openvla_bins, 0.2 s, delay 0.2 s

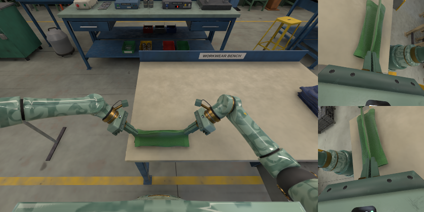R 130 119 593, -67 59 46, 0 -62 79, 3. L -112 123 594, 66 60 45, -1 61 -79, 2. Base. Head 0 52. Camera 1419, 0 -62 -78

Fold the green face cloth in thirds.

128 128 137 102 129 127 0 128 127 137 102 129 127 0 128 128 128 128 128
